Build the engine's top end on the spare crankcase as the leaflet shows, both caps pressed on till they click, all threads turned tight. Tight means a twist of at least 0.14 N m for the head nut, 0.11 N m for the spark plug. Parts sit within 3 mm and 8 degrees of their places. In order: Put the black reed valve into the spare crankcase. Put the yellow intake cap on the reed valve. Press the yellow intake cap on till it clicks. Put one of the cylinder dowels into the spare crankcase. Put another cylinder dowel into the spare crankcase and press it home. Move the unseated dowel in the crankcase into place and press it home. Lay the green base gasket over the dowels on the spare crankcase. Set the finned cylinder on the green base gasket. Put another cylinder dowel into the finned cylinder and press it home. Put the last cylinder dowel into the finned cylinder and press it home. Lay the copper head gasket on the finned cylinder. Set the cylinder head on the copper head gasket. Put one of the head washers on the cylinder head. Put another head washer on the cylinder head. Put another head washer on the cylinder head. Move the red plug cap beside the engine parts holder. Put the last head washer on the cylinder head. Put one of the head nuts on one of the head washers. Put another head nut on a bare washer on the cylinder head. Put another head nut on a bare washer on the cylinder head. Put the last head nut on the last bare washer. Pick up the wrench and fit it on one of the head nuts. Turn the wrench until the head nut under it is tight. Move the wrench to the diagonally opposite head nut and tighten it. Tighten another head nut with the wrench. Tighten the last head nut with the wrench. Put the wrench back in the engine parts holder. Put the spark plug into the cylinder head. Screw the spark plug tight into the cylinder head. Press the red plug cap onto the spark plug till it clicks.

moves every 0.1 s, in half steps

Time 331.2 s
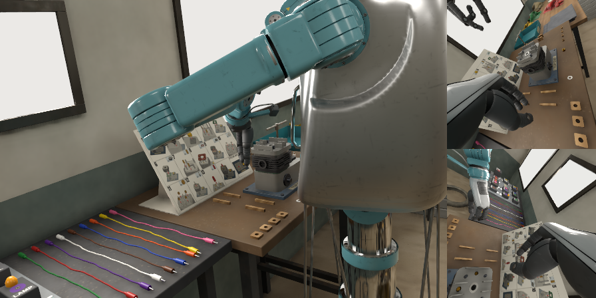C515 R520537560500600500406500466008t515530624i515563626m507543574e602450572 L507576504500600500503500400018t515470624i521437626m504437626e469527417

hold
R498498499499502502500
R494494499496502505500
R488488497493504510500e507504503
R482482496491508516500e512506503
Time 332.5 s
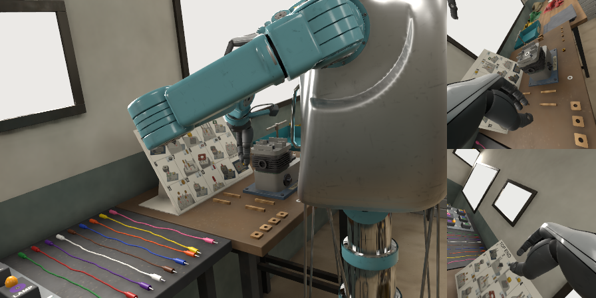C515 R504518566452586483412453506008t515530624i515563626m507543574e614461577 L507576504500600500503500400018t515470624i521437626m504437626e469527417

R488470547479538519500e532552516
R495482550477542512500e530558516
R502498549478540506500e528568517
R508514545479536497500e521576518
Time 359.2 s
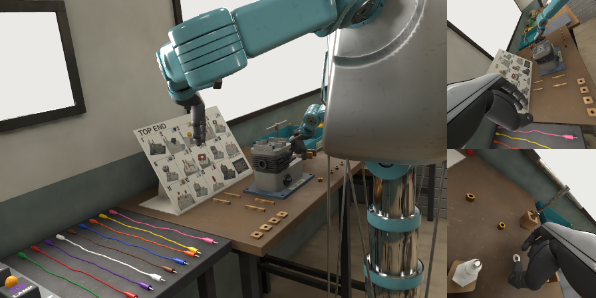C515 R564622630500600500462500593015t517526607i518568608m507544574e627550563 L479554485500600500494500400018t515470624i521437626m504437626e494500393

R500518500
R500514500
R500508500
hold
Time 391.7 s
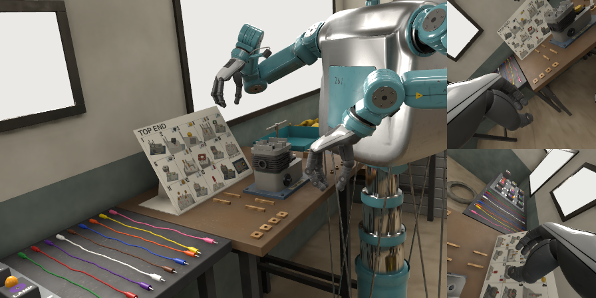C515 R500544562496600506413500451036t515521624i524572625m506572625e529534636 L549575442500600500583500445018t515470624i521437626m504437626e637526409

R462500601507490503500
R463502598507490505500
R467500588505490504500e574444574
R470498578505490504500e556494538
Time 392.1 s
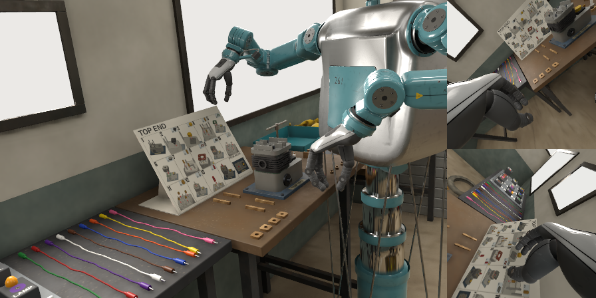C515 R492544585492599510418499443036t515521624i524572625m506572625e545522655 L549575442500600500583500445018t515470624i521437626m504437626e637526409

R467500584505490504500e546540514
R463502598507492505500e539558500
R462500606507492505500
R463500604507490503500
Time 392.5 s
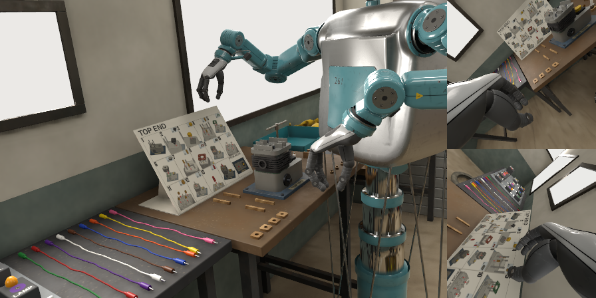C515 R484544604489599512422499437036t515521624i524572625m506572625e553532657 L549575442500600500583500445018t515470624i521437626m504437626e637526409

R463500604507490503500
R461500603507490505500
R462502601507490505500
R463502599508488506500
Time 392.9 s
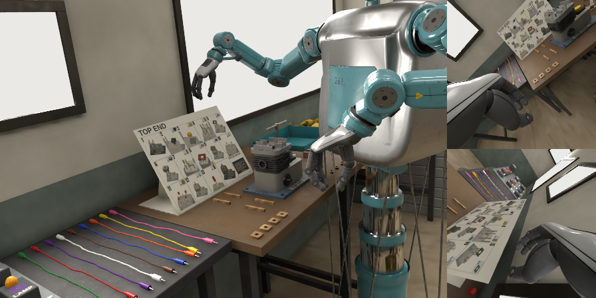C515 R476544626485598515427499432036t515521624i524572625m506572625e556534657 L549575442500600500583500445018t515470624i521437626m504437626e637526409

R467514588509490504500
R474532574507492503500
R483560547
R490584526502498501500
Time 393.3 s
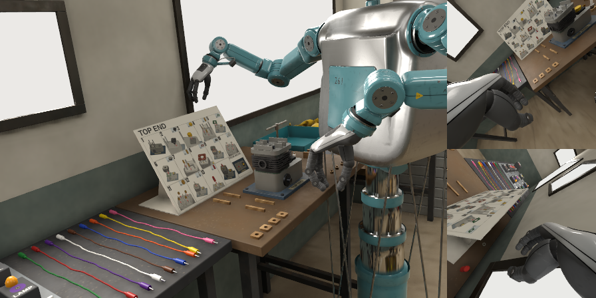C515 R471551641482597517431500427036t515521624i524572625m506572625e557535657 L549575442500600500583500445018t515470624i521437626m504437626e637526409

R495600511
R498606504
R501610498
R501610498
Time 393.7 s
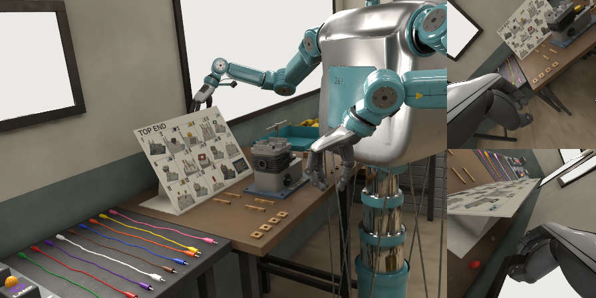C515 R470573643482597518432500427036t515521624i524572625m506572625e561545653 L549575442500600500583500445018t515470624i521437626m504437626e637526409

R500610500
R500608500
R500600500
R500588500
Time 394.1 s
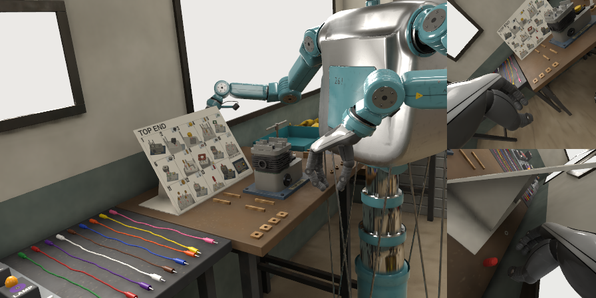C515 R470595643482597518432500427036t515521624i524572625m506572625e563552648 L549575442500600500583500445018t515470624i521437626m504437626e637526409

R500568500
R500548500
R500524500
R501508498
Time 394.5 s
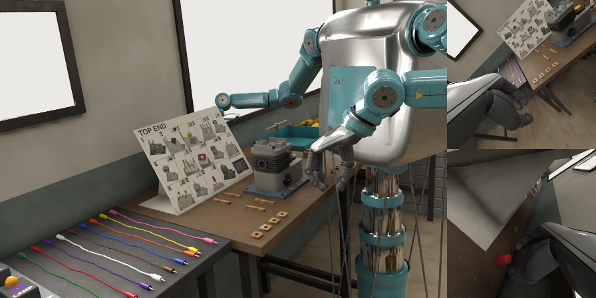C515 R470606643482597518432500427036t515521624i524572625m506572625e563556645 L549575442500600500583500445018t515470624i521437626m504437626e637526409

hold
hold
hold
R500516500
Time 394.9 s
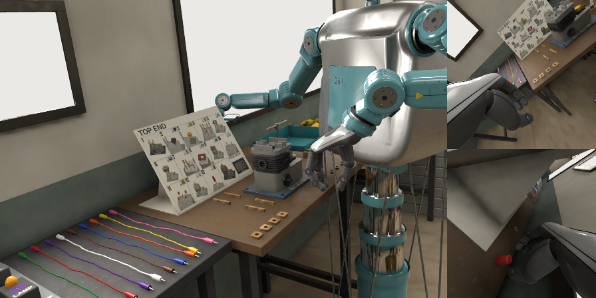C515 R470606643482597518432500427036t515521624i524572625m506572625e563556645 L549575442500600500583500445018t515470624i521437626m504437626e637526409

R500530500
R501536498
R501530498
R500518500
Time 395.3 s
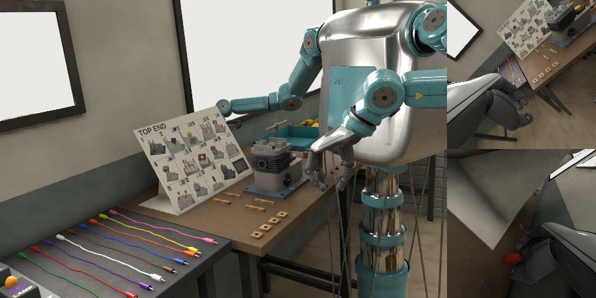C515 R470613643482597518432500427036t515521624i524572625m506572625e563558643 L549575442500600500583500445018t515470624i521437626m504437626e637526409

hold
hold
Rt500502500i500498500m500498500
Rt500505500i500496500m500496500
Ri500496500m500496500
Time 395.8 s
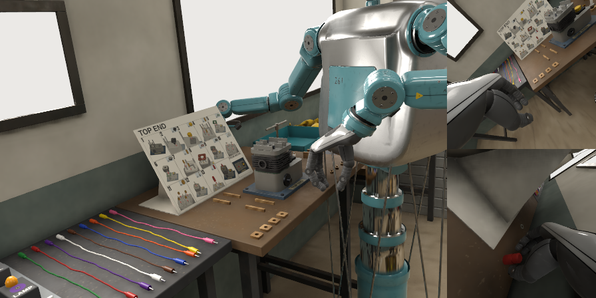C515 R470613643482597518432500427032t515523624i524571625m506570625e563558642 L549575442500600500583500445018t515470624i521437626m504437626e637526409

Rt500504500i500496500m500496500
Rt500504500i500496500m500496500
Ri500496500m500496500
Rt500504500i500496500m500496500
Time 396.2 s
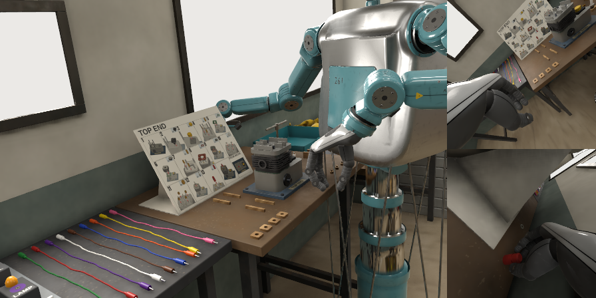C515 R470613643482597518432500427021t515528624i524565625m506565625e563558642 L549575442500600500583500445018t515470624i521437626m504437626e637526409

Rt500504500i500496500m500496500
Rt500504500i500496500m500496500
Rt500504500i500496500m500496500
Rt500502500m500496500
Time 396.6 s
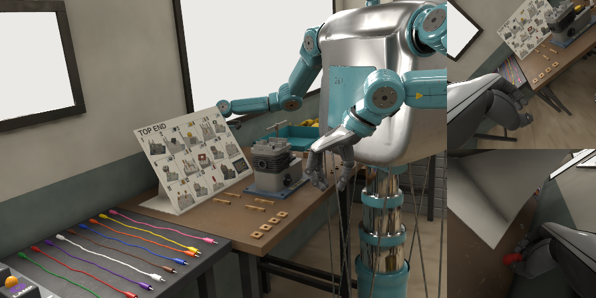C515 R470613643482597518432500427014t515532625i524561626m506560625e563558642 L549575442500600500583500445018t515470624i521437626m504437626e637526409

Rt500499500i499500500m500496500
Rt500501500i499499500m500501500
Rt500508498i499496499m500499499
Rt501514496i499494498m500496498
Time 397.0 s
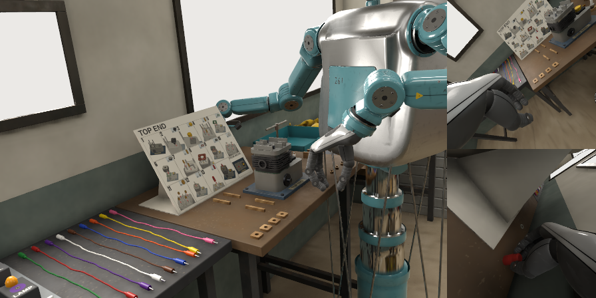C515 R470613643482597518432500427013t515532624i524561626m507559625e563558642 L549575442500600500583500445018t515470624i521437626m504437626e637526409

Ri499493498
Rm499494498
Rt501512497i499493498
hold
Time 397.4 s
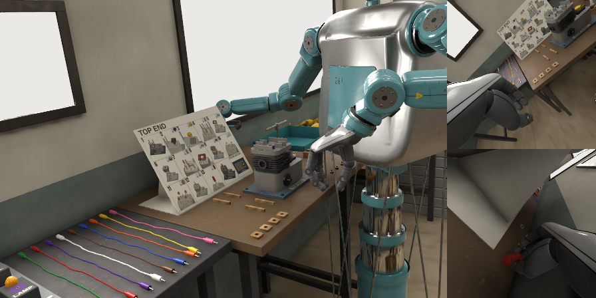C515 R470613643482597518432500427011t515533624i524560626m506558625e563558642 L549575442500600500583500445018t515470624i521437626m504437626e637526409

Rt501513496
Ri499492498
hold
R500492500t502514495i498492497m500494497
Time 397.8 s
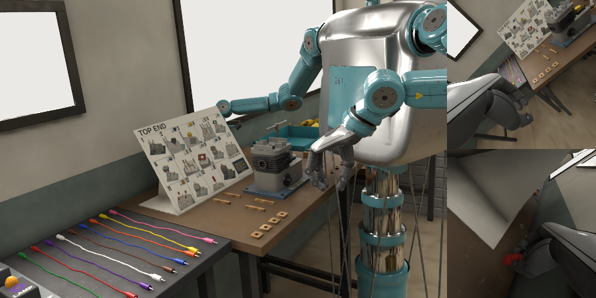C515 R470613643482597518432500427011t515534624i524560626m506558625e563558642 L549575442500600500583500445018t515470624i521437626m504437626e637526409

R500472500
R500452500
R501436503i499491497
R508440508
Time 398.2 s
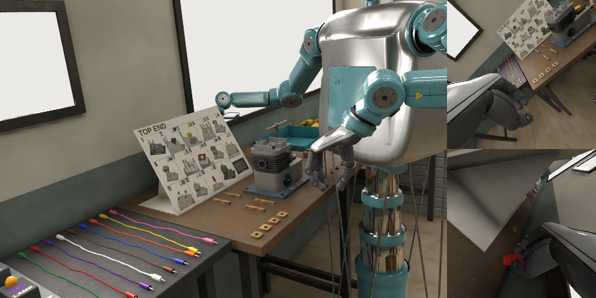C515 R470603643481597518432500427010t515534624i524560625m506558625e564555645 L549575442500600500583500445018t515470624i521437626m504437626e637526409

R516458518t502515495m500494497
R521480522500502500500
R523492521
R533498515500502500500
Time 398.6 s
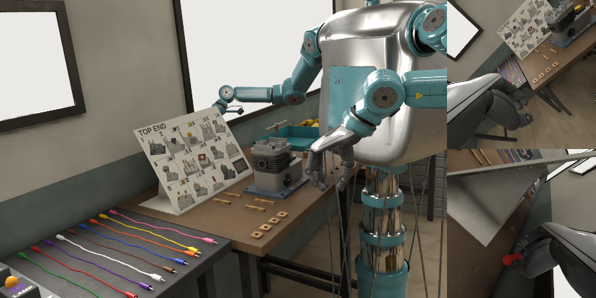C515 R475598647482597518431500428010t515534624i525560625m506558625e568553649 L549575442500600500583500445018t515470624i521437626m504437626e637526409

R550500505500504500500
R569502487500506500500
R585500470500506500500
R596500461500506500500
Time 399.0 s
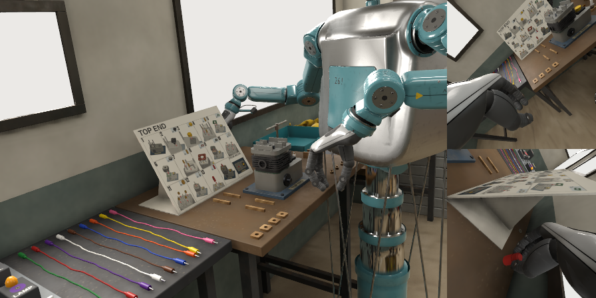C515 R490598643482596519428500431010t515534624i525560625m506558625e582556648 L549575442500600500583500445018t515470624i521437626m504437626e637526409

R599500459
R589506461498504499500
R574512467499506497500
R552528477
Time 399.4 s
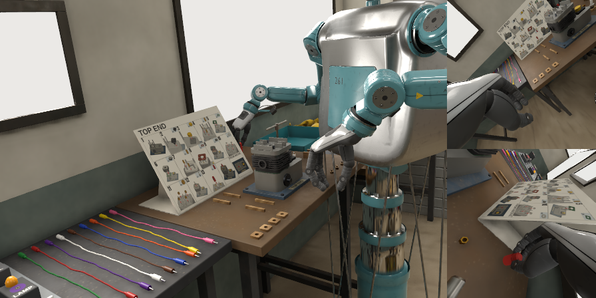C515 R508600636483597520425501433010t515534624i525560625m506558625e601558643 L549575442500600500583500445018t515470624i521437626m504437626e637526409

R528548486
R511556494
R503548499
R500532500
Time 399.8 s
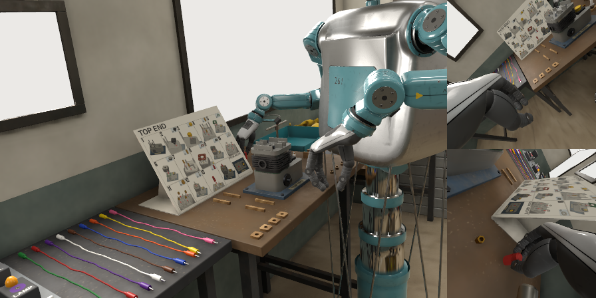C515 R511610635484597519426501433010t515534624i525560625m506558625e605560639 L549575442500600500583500445018t515470624i521437626m504437626e637526409

R500516500
R500504500
hold
Ri498490497
R500500500
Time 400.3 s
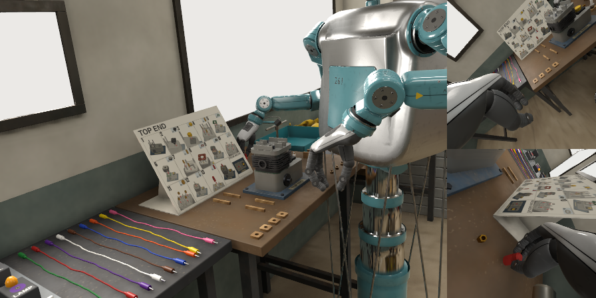C515 R510611635484597519426501433010t515534624i525560625m506558625e605560639 L549575442500600500583500445018t515470624i521437626m504437626e637526409

R500508500
R500514500
R500510500
hold
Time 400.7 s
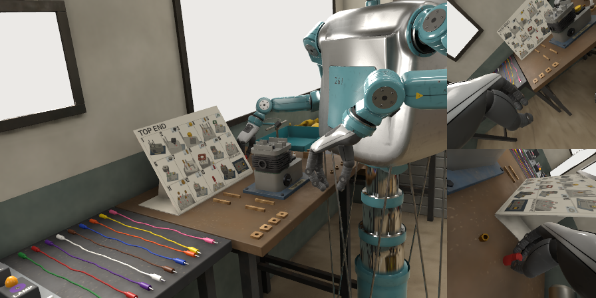C515 R510613635484597519426501433010t515534624i525560626m506558625e605561639 L549575442500600500583500445018t515470624i521437626m504437626e637526409

hold
Rt501508498i499495499m500497499
Rt500499500i500499500m500499500
Ri500501500m500501500
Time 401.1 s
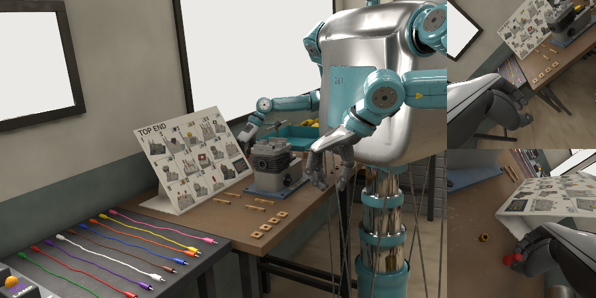C515 R511613635484597519426501433012t515532624i525560626m506559625e605561639 L549575442500600500583500445018t515470624i521437626m504437626e637526409

R500502500t500499500i500502500m500502500
Rt500499500i500503500m500503500
Rt500498500i500503500m500503500
Rt500491500i499509500m500509500
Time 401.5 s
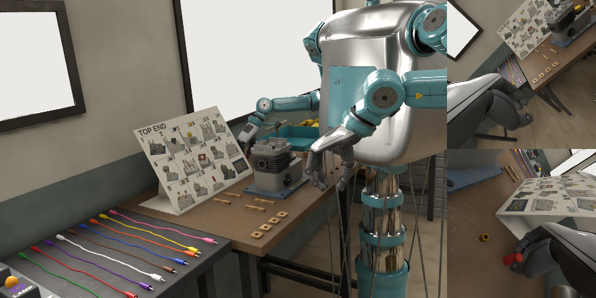C515 R511613635484597519426501433018t515530624i525564626m506562625e605561639 L549575442500600500583500445018t515470624i521437626m504437626e637526409

Ri499509499m500510500
hold
Ri500502500
hold
hold
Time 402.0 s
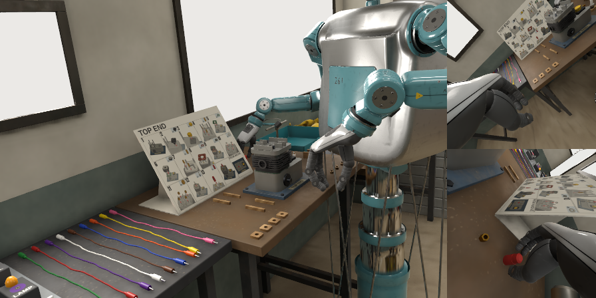C515 R511613635484597519426501433034t515523624i524571626m506571625e605561639 L549575442500600500583500445018t515470624i521437626m504437626e637526409

hold
hold
R500482500e503500499
R500462500
R499456502
